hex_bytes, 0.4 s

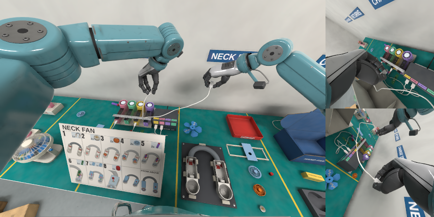R 227 286 430, 4 93 38, -94 -10 34, 12, tips 15 34 124, 21 61 125, 4 60 125. L -53 295 396, 7 99 -10, 88 -11 -45, 7, tips 15 -35 124, 23 -56 125, 4 -57 125. Base. Head 0 46. Camera 609, 0 72 70, 100 0 0

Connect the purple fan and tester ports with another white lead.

800800800800800800FFF8008008008008008008008008007B17AC86F79E90A537FFF800800800800800800800800800800800800800800
